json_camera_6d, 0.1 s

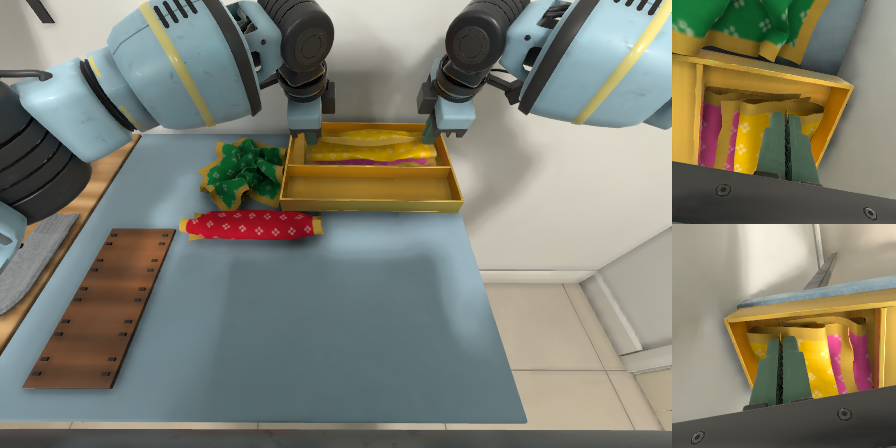R 175 -166 527, -1 31 95, -1 95 -31, 2. L -45 -164 523, 1 31 95, -1 -95 31, 2. Base. Head 0 54. Camera 372, 0 -58 -81
{"right": {"position": [0.175, -0.166, 0.527], "rotation": [1.000, 0.007, 0.005, -0.005, 0.952, -0.306], "gripper": 0.002}, "left": {"position": [-0.045, -0.164, 0.523], "rotation": [-1.000, 0.012, 0.005, -0.010, -0.952, 0.306], "gripper": 0.002}, "base": [0.000, 0.000, 0.000], "head": [0.002, 0.948]}

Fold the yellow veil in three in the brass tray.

{"right": {"position": [0.175, -0.161, 0.527], "rotation": [1.000, 0.007, 0.005, -0.005, 0.943, -0.331], "gripper": 0.001}, "left": {"position": [-0.045, -0.159, 0.523], "rotation": [-1.000, 0.015, 0.009, -0.012, -0.943, 0.332], "gripper": 0.000}, "base": [0.000, 0.000, 0.000], "head": [0.002, 0.947]}
